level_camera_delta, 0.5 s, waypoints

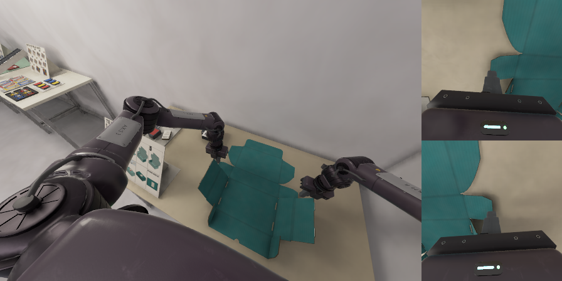R 442 684 250, -11 99 5, 89 12 -43, 0. L 41 683 442, 11 99 -5, 90 -12 -43, 0. Base. Head 26 49. Camera 748, 0 75 66, 100 0 0

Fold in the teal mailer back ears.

R507543497506500513501 L492544504493500487500 B500500500
